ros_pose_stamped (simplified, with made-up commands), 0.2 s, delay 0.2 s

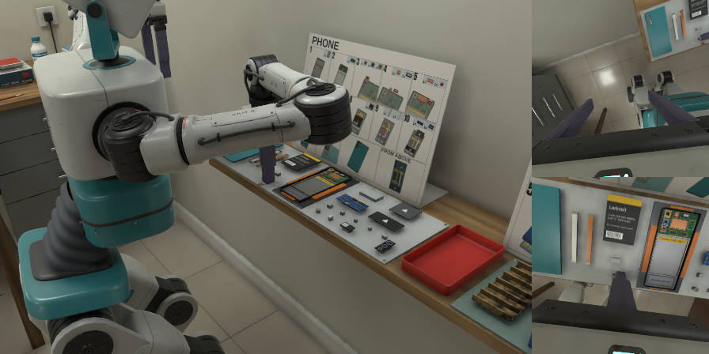R 369 -76 12, 0 0 -100, 17 -99 0, 0. L 235 281 218, 0 0 -100, 0 -100 0, 128. Base. Camera -87 -1009 569, 38 79 -47, 89 -45 -4
right_pose: {position: {x: 0.3692, y: -0.0760, z: 0.0120}, orientation: {x: 0.996, y: 0.086, z: 0.000, w: 0.000}}
right_gripper: {position: 0.0000}
left_pose: {position: {x: 0.2346, y: 0.2811, z: 0.2178}, orientation: {x: 1.000, y: 0.000, z: 0.000, w: 0.000}}
left_gripper: {position: 0.1280}
base: {forward: 0.0000, left: 0.0000, turn_left: 0.000}

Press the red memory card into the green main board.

right_pose: {position: {x: 0.3649, y: -0.0769, z: 0.0120}, orientation: {x: 0.996, y: 0.087, z: -0.001, w: 0.000}}
base: {forward: -0.0002, left: 0.0000, turn_left: 0.000}
